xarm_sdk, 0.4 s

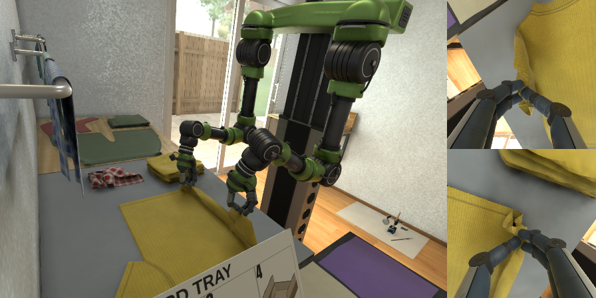R 398 -148 870, -24 0 -97, -86 -45 22, 0, tips 0 -9 144, 12 3 146, -12 4 146. L 386 171 942, -24 1 -97, 87 -45 -22, 0, tips 0 7 145, 12 -5 147, -12 -3 146. Base. Camera 850 605 1382, -59 -72 -36, -80 59 12
right.set_servo_cartesian([397.9, -148.2, 869.5, 167.3, 6.1, -63.6])
right.set_gripper_position(0)
right.move_thumb(0.0, -8.6, 144.2)
right.move_index(11.5, 3.0, 145.8)
right.move_middle(-11.5, 4.5, 145.8)
left.set_servo_cartesian([385.9, 171.0, 941.7, -167.4, 5.8, 64.2])
left.set_gripper_position(0)
left.move_thumb(0.0, 6.9, 145.2)
left.move_index(11.5, -4.6, 146.6)
left.move_middle(-11.5, -3.1, 145.8)
base.move(0.0, 0.0, 0.0)

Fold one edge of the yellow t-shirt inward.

right.set_servo_cartesian([402.3, -148.4, 870.7, 166.5, 6.3, -63.7])
right.set_gripper_position(1)
right.move_thumb(0.0, 20.6, 125.5)
right.move_index(11.5, -19.7, 132.6)
right.move_middle(-11.5, -18.8, 132.3)
left.set_servo_cartesian([400.7, 171.4, 944.1, -166.5, 6.4, 64.8])
left.set_gripper_position(3)
left.move_thumb(0.0, -24.8, 123.9)
left.move_index(11.5, 20.4, 131.9)
left.move_middle(-11.5, 20.3, 132.2)
